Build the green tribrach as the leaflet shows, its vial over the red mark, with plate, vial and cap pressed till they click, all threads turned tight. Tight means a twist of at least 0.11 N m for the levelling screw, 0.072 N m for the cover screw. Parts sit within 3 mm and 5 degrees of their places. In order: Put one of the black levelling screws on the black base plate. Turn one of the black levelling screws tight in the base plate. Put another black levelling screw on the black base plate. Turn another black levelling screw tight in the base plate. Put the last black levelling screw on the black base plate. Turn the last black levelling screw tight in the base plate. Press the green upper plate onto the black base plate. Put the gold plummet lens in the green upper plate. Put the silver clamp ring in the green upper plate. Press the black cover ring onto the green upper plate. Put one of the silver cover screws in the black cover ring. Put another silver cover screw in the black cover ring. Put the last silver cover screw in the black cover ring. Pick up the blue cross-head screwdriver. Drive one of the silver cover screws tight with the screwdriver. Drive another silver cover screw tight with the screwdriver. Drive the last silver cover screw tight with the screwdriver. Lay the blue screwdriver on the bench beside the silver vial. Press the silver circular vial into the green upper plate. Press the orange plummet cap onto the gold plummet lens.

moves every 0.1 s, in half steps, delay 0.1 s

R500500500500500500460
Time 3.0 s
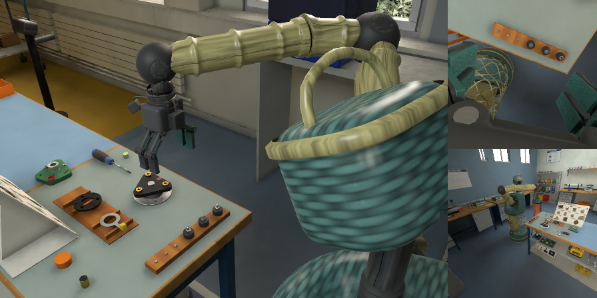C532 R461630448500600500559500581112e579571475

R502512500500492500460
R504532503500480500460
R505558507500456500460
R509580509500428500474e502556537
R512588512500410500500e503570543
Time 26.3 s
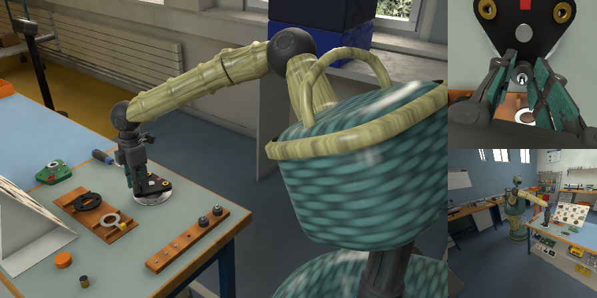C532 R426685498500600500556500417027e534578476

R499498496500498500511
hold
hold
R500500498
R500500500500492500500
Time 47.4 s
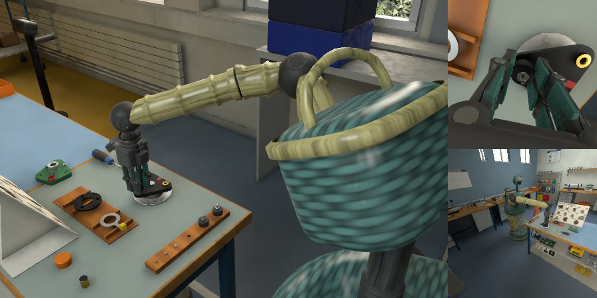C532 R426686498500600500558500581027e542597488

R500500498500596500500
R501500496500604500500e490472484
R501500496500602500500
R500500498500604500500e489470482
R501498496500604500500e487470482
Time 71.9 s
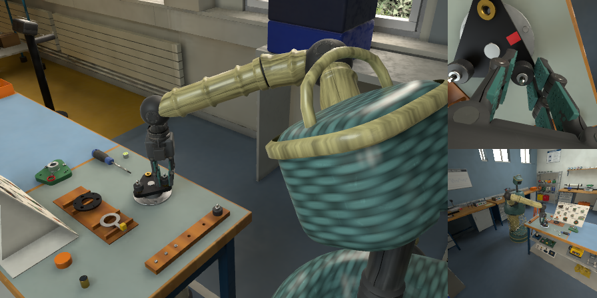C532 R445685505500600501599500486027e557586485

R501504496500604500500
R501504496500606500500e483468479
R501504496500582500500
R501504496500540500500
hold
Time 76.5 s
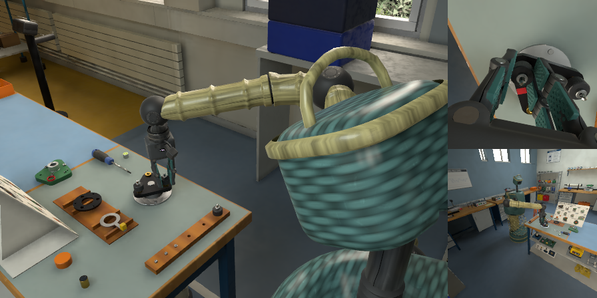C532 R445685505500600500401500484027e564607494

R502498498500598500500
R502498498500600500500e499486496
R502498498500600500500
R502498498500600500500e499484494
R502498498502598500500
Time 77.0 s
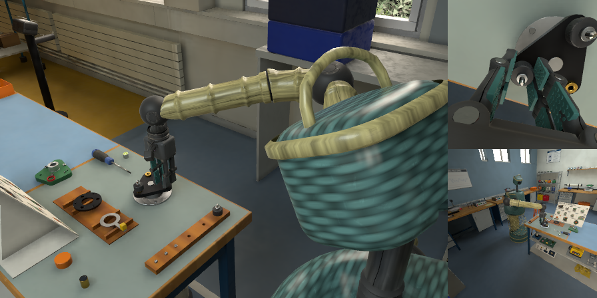C532 R445685505500600500424500564027e563604493

R502498498502600500500e497482493
R502498498500602500500
R502498498500604500500e495478491
R503498496500604498500
R503498496500604498500e493478491
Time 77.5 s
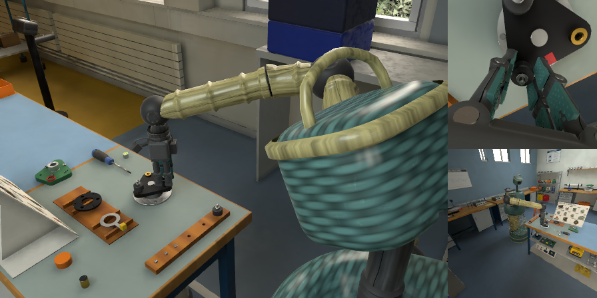C532 R445685505500600500520500598027e562598490

R503498496500604498500
R503498496500604500500e492474489
R503498496500604500500
R503498496500604498500e488472486
R503498496500606498500
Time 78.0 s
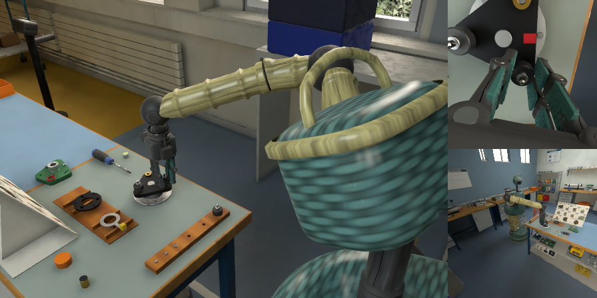C532 R445685505500600500589500545027e560592488

R501498496500604500500e488470484
R501498496500604500500
R501498496500604500500e485468481
R501498496500604500500
R501498496500580500500e486472484
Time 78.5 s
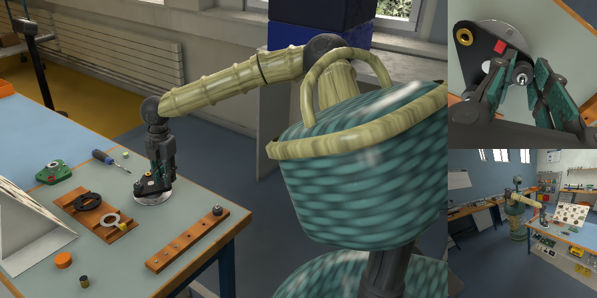C532 R445685505500600500580500440027e555582482

R501498496500538500500
hold
hold
R501498496500500500511
hold
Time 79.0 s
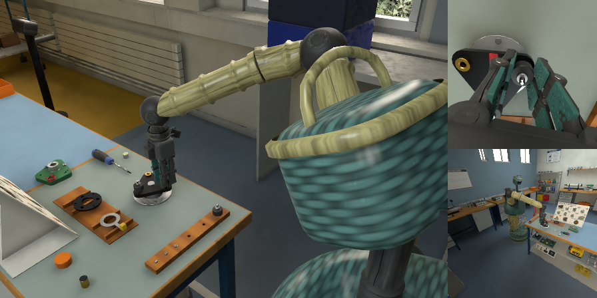C532 R445685505500600500561500421027e554580481

R501498496500498500500
hold
R498500500500492500500
R498500500500454500500
R500500498500412500500e517532519
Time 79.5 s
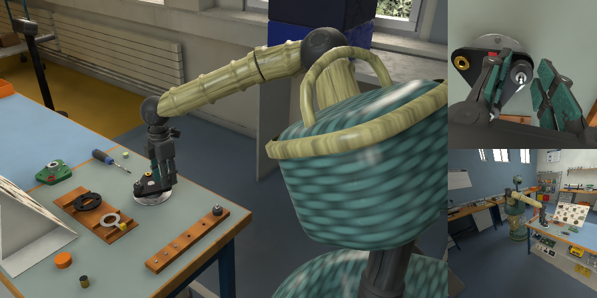C532 R445685505500600500567500426038e555581482

R502500500500396500500
R502500500500396500500e517538521
R498498498500398500500
R498498498500398500500e511532518
R500500500500396498500
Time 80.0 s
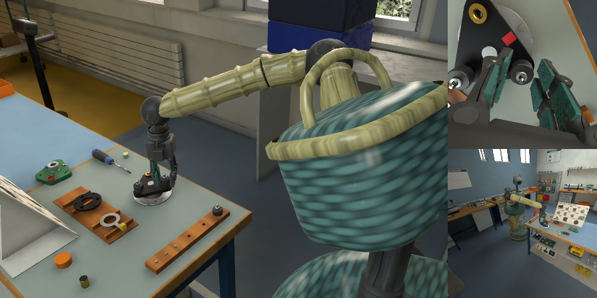C532 R445685505500600500599500514038e560591487

R500500500500398498500e508530513
R500500498500398500500
R500500498500396500500e510526512
R500498498500396500500
R498500500498398500500e506524511
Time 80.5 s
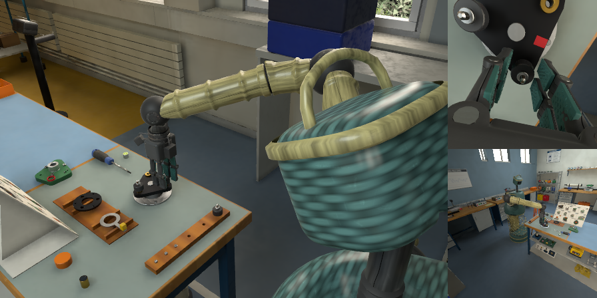C532 R446685505500600500542500591038e562598491

R500500500500398500500
R500500500500398498500e505522509
R500498498500398500500
R500500498500398500500e505520507
R500498498500396500500
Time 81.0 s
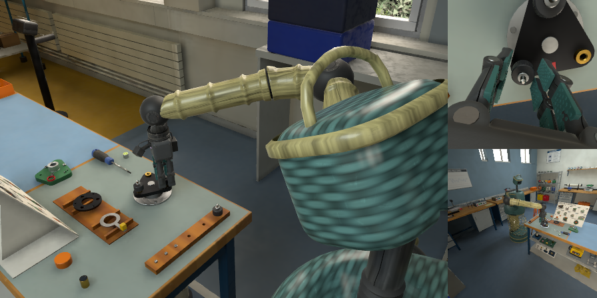C532 R446685505500600500448500585038e563604493

R498500498500396500500e503520507
R498500498500396500500
R500500500500398500500e503518507
R500498500500398500500
R500500500500398500500e503516505
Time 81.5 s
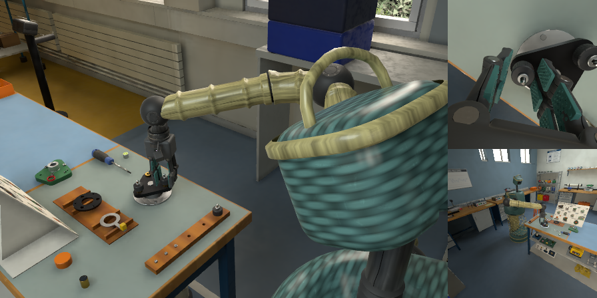C532 R445685505500600500400500503038e564608495

R500498498500400500500
R500500498500414500500e501514504
R498498498500436500500
R500500498500466500500
R500498498500488500500
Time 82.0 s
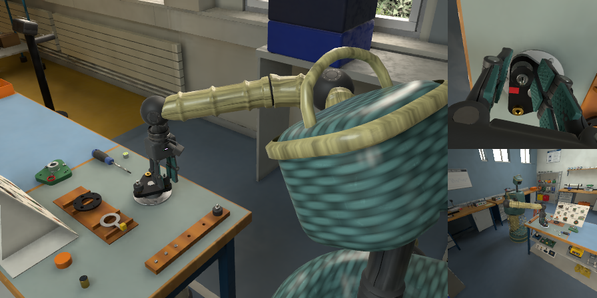C532 R445685505500600500425500434038e565611495

hold
R498498500500502500462
hold
hold
hold
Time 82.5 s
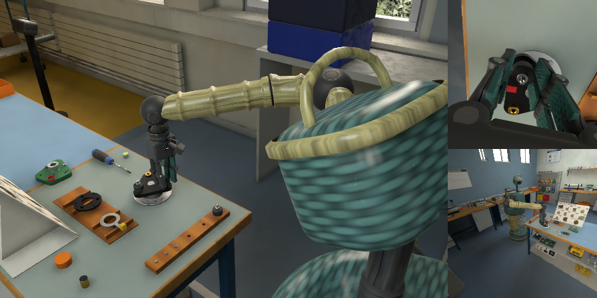C532 R445685505500600500428500431027e565611495

R500500498500506500500
R500500498500542500500e500500500
R500500498500580500500
R500500498500596500500
R500500500500598500500e499486496
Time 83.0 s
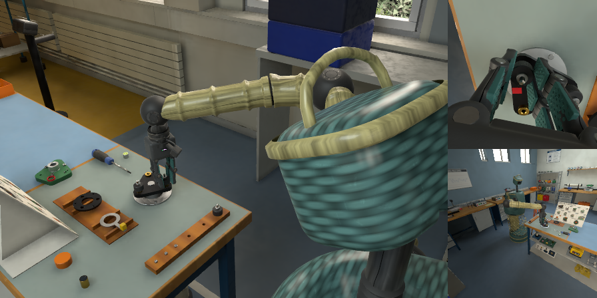C532 R445685505500600500410500457027e565610495

R502500500500600500500
R502500500500600500500e499488496
R502500498502600500500
R502500498502600500500e497486495
R502500498500598500500
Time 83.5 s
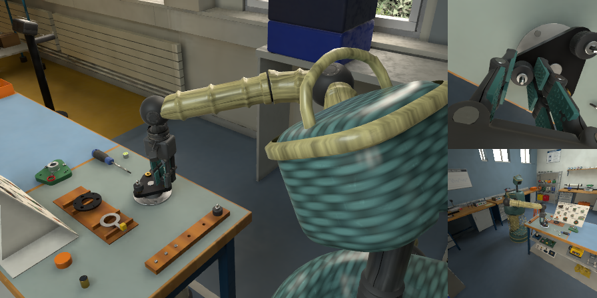C532 R445685505500600500413500549027e564605494

R502500498500598500500e497482493
R502500498500600500500e497484493
R502500498500600500500
R502500498500600498500e495480493
R503500496500602498500
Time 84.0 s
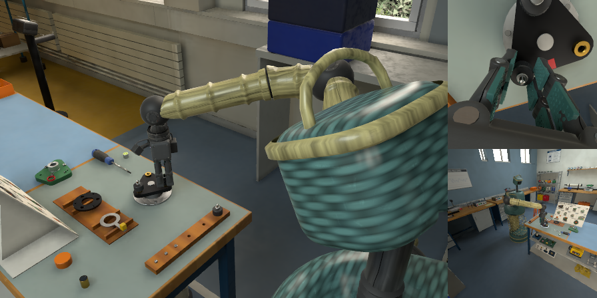C532 R445685505500600500499500600027e562600491

R503500496500604500500e495478491
R503500496500604498500
R503500496500604498500e492476489
R503500496500604500500
R503500496500604500500e490472486
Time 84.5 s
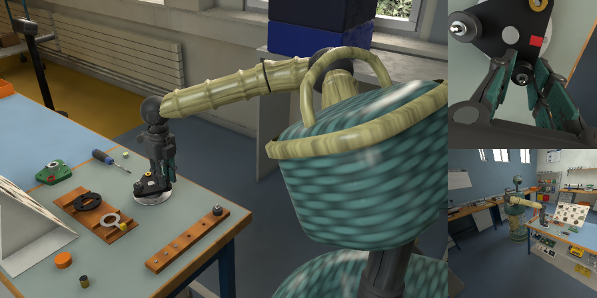C532 R445685505500600500578500563027e561595489

R503500496500604498500e488472486
R501500496500604500500
R501500496500604500500e486470484
R501500496500604500500
R501500496500604500500e483466479
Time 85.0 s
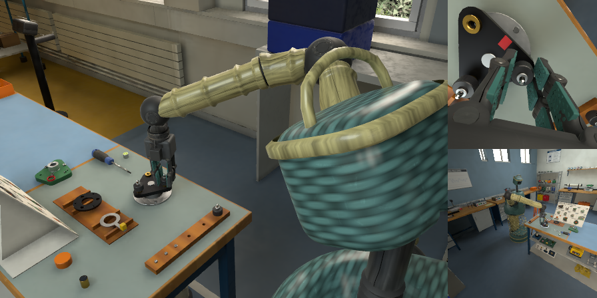C532 R445685505500600500595500468027e557587485

R501500496500584500500
R501500496500542500500
hold
hold
R501500496500498500511
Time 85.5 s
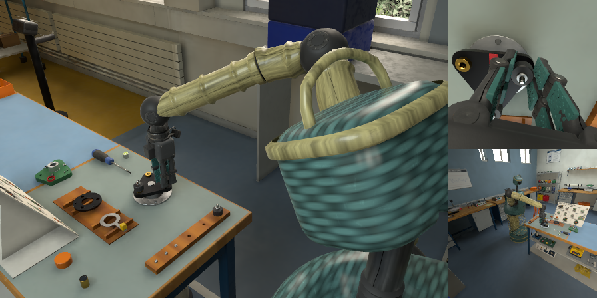C532 R445685505500600500561500421027e554581481

hold
hold
hold
R498500500500494500500
R498500500500458500500e510518512
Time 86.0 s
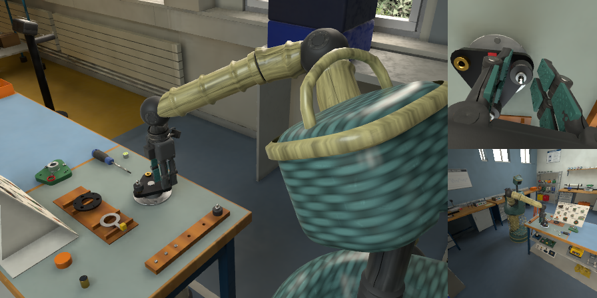C532 R445686505500600500562500422038e554581481

R500498498500416500500
R502498498500398500500e519536521
R500500500500396500500
R500502500500396498500e513536520
R498498498500398500500
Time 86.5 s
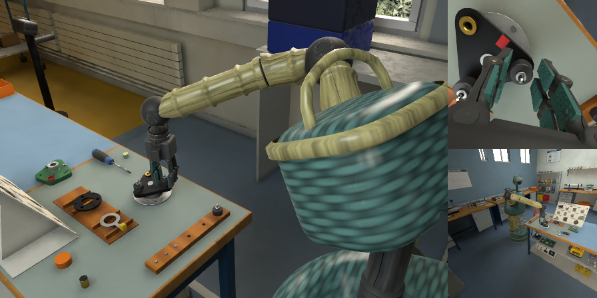C532 R446686505500600500598500482038e558588486

R500500498500398500500e514528514
R500500498500398500500
R500500500500396498500e508528513
R498498500500396498500
R500500498500398500500e506526511
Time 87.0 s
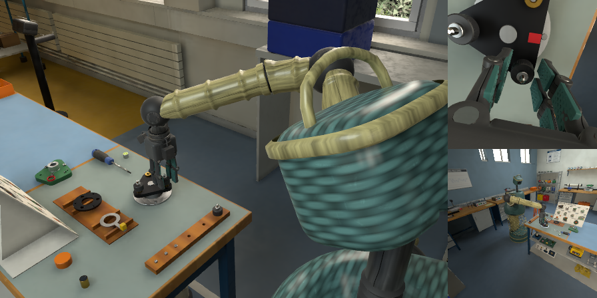C532 R445685505500600500561499579038e561597490

R500498498500398500500
R500500500500398500500e505524509
R498500498500398500500
R500500498500396498500e505522509
R500498500500396498500
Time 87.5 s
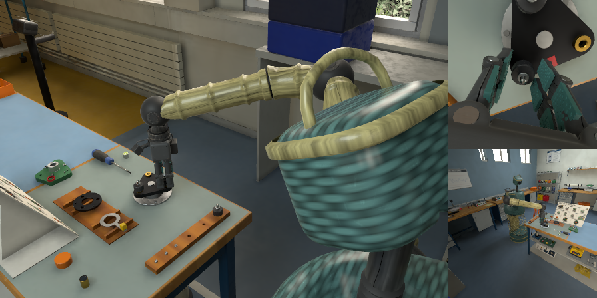C532 R445686505500600500477500597038e563602492

R500500500498398500500e505520507
R500500498500396500500
R500498498500396500500e505516505
R498498498500398500500
R498500500500398500500e503518507
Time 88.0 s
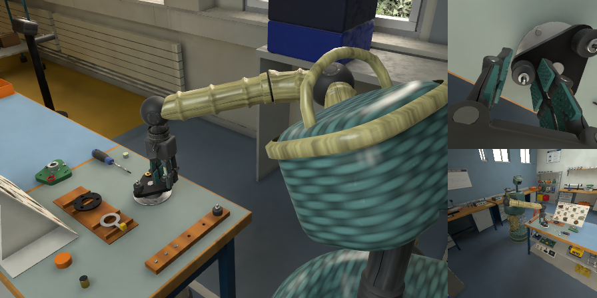C532 R445685505500600500403500524038e564607494

R500500500500396500500
R500500500500398500500e503516505
R500500498500414500500
R500498498500434500500
R500498498500462500500
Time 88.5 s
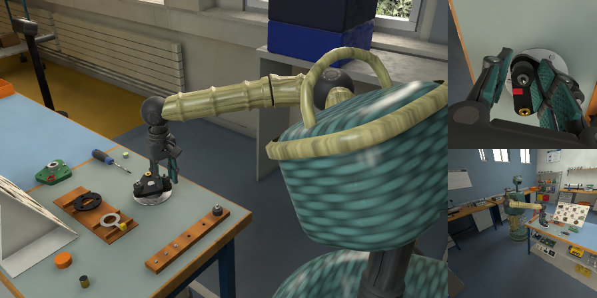C532 R445686505500600500417500444038e565611495

hold
hold
R498498498500500500462
hold
hold
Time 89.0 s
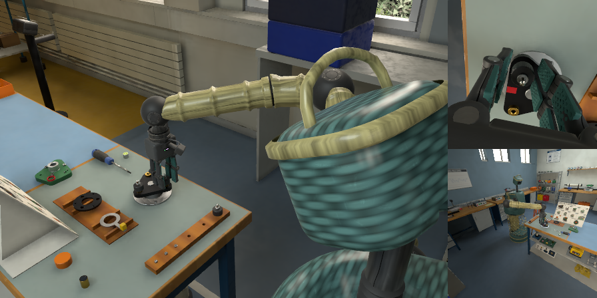C532 R445686505500600500428500430036e565611495

R500500500
R500500500500506500500e500506502
R500500500500538500500e500500500
R500500500500578500500
R500500500500596500500e494490497
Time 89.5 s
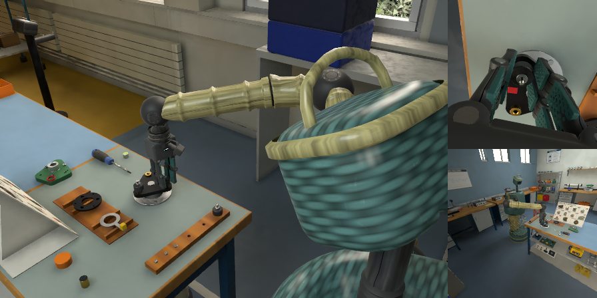C532 R445686505500600500420500440027e565611495

R500500500500600500500
R500500500500600500500e497486495
R502500500502600500500
R502500500502600500500e499486496
R502500500500600500500
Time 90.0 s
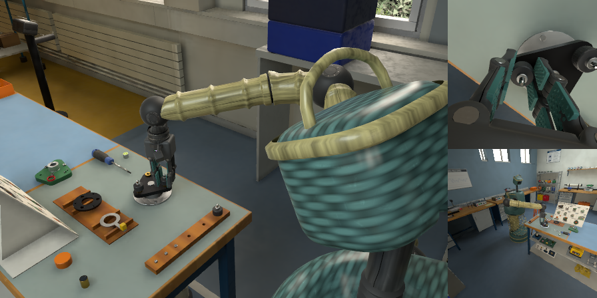C532 R445686505500600500407500538027e564606494

R502500500500600500500e499482494
R502500500502600500500e499484494
R504500499502600500500
R504500499500600500500e497482493
R504500499500600498500
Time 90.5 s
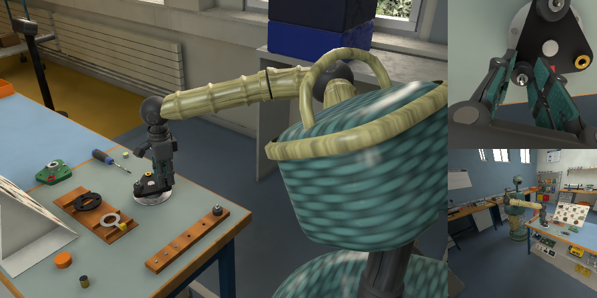C532 R445686505499600500478500598027e563602492

R504500499500602498500e493480493
R505500497500604498500
R505500497500604498500e491478491
R505500497500606498500
R503500496500606500500e492474489
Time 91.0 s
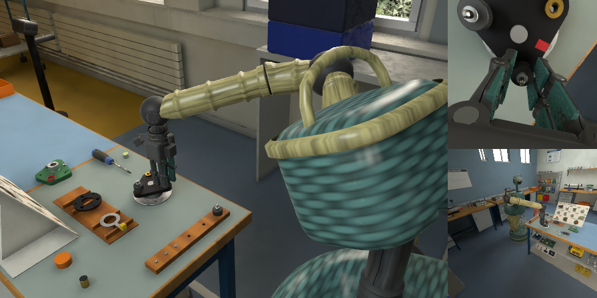C532 R445686505500600500561500579027e561597490

R503500494500604500500
R503500494498604500500e490474486
R503500494498604500500
R503500494498604500500e488470484
R501500494500604500500e486472486
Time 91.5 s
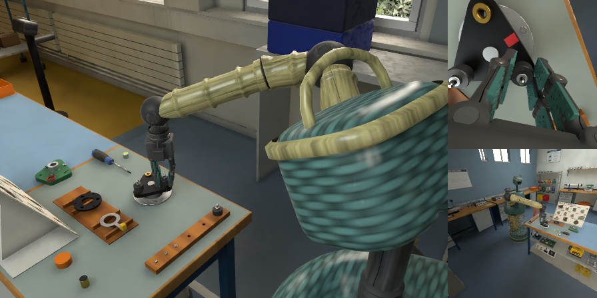C532 R445686505500600500600500490027e558589486

R501500494500606500500
R501500496498590500500e485470481
R501500496498550500500
hold
hold
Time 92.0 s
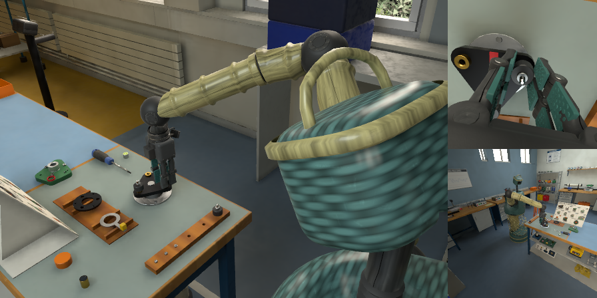C532 R445686505500600500564500423027e555582482

R501500496500506500515
hold
R500498498
hold
hold
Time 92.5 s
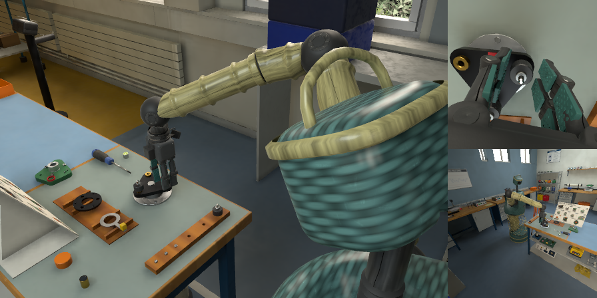C532 R445686505500600500562500421042e555582482

hold
R500478498
R503454496500496500504e513488494
R512432490500474500500e531488495
R525430482500448500500e549494500
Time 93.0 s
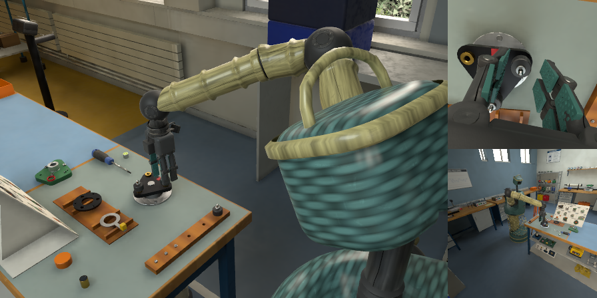C532 R446679504500600500565500424046e556580481

R543456471500426498500e564508506
R557490461500410498500e571524513
R557510461500404498500e570534517
R553514462498404500500e564540518
R553516462498404498500e560542516
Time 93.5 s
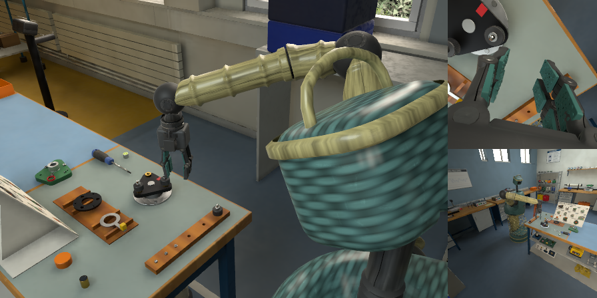C532 R460673494500600500600500501046e578586484

R550516464500404498500e557542513
R550516464500404498500e557540511
R553516462498404498500e557542509
R555516460498406498500e557548509
R557518461500410498500
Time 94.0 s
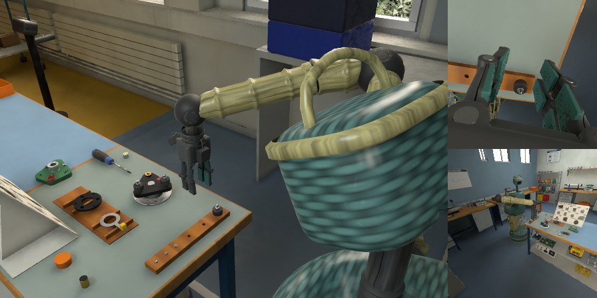C532 R474677485500600500567500575046e591595487

R555516462500424498500
R546514465498442500500
R530514475498464500500
R518514487498484498500
R507510493
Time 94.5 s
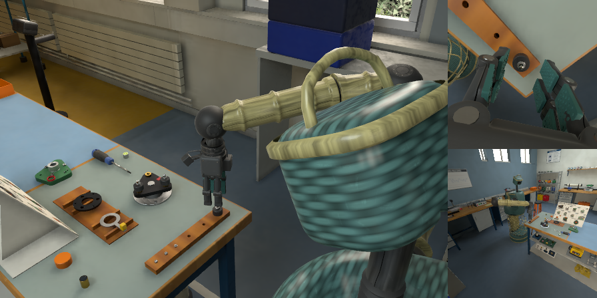C532 R486681477500600500517500599046e605606488

hold
R500498498500500500500
R500498500
R500502500
R500518500
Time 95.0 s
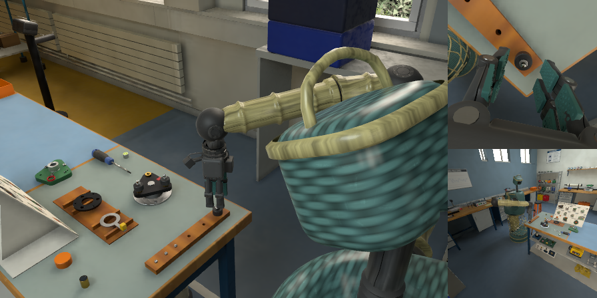C532 R487682477500600500516500599046e605607488

R500536502e499514506
R500542502e497518508
R500538500
R500528498
R500518498
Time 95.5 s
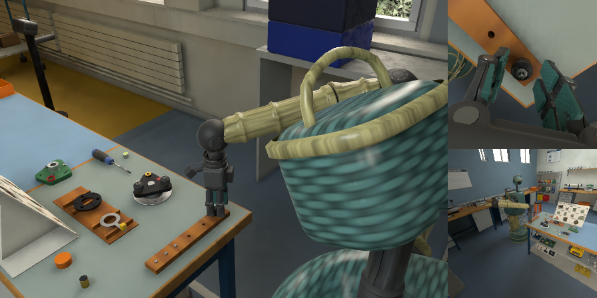C532 R487692477500600500516500599046e604610489

hold
R500502500
R498500498500500500460
R498500498500500500460
R500498500502500500460
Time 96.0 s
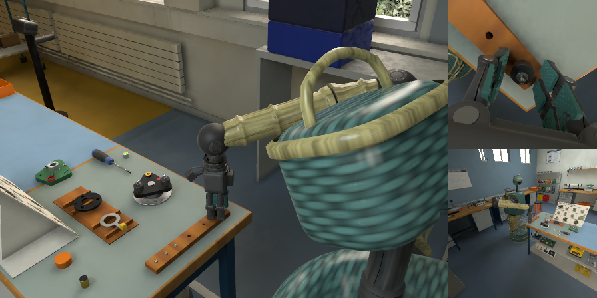C532 R487693477500600500516500599041e604610489

R500498500502500500468
R500500498500500500500
hold
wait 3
R498484500
R498464500
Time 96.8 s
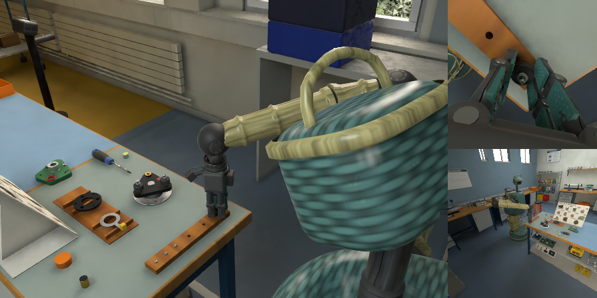C532 R487693477500600500516500599027e604610489

R500438498500494500500
R496420501500484500500e503484492
R475416516500464500500e483472495
R452428535500442498500e456460499
R432456548500424498500e434464506
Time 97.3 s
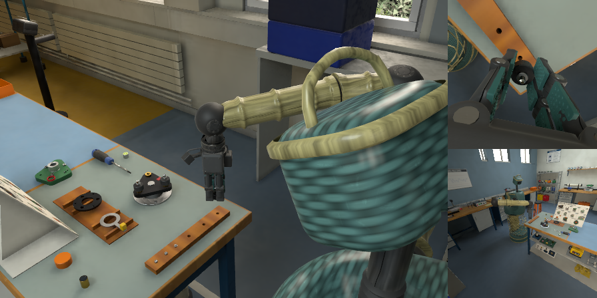C532 R484676479499600500501500600026e604605487

R420480554500414500500e423474510
R422494554500414500500e425484510
R427496553502414502500e430492509
R431496552502412502500e434498510
R431494550502412502500e434498508
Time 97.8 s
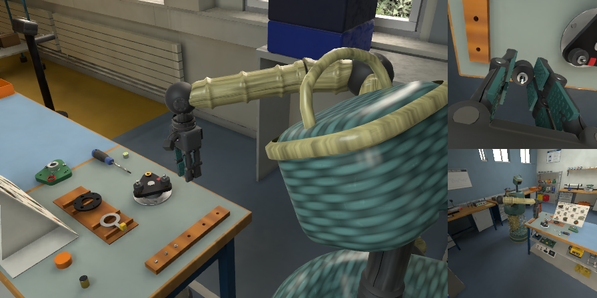C532 R463670494501600499424501565026e580598490

R429496549502412502500e432502507
R429496551502414500500e428508507
R429496553502414500500e426510504
R422498556502414502500e420512503
R420500556502418502500e415514500
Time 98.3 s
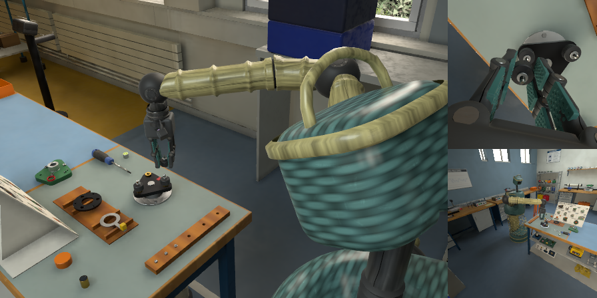C532 R445668507501600500400501495026e564599491

R433516548502434500500e427520500
R452532535502452500500
R474534520502470502500
R493528507502486502500
R502516498
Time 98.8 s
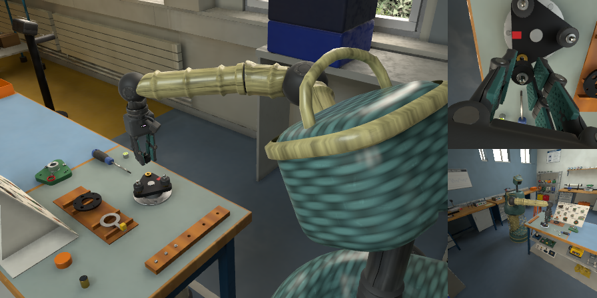C532 R429674519501600500418500442026e546605492

hold
R500500500500500500500
hold
R500502498
R500514498
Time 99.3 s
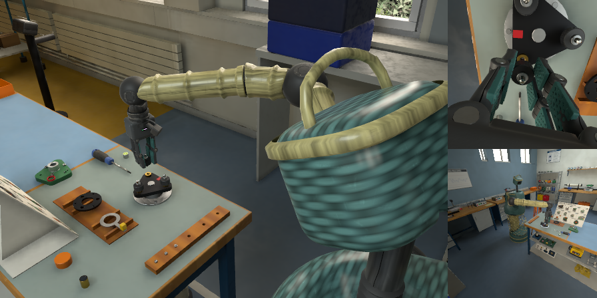C532 R429676519500600500419500442026e547605492

R498526500
R498530500
R500528500
R500518500
R500512498
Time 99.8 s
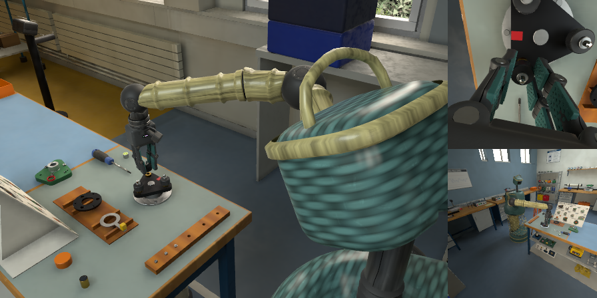C532 R429682519500600500419500442026e546607493

R500510498e501510504
R500510500
R500506500
hold
hold
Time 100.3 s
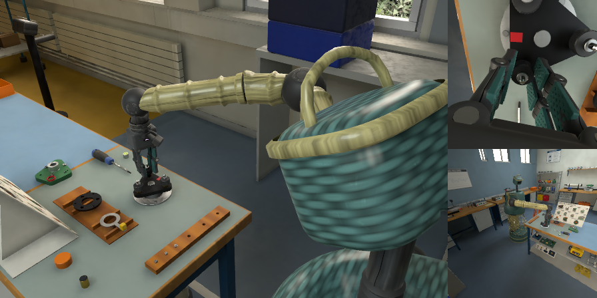C532 R429685518500600500419500442026e546609493

R500504500500542500500
R500504500500584500500e497488495
R500504500500598500500
R500504500500600500500e495484493
R500504500500602500500
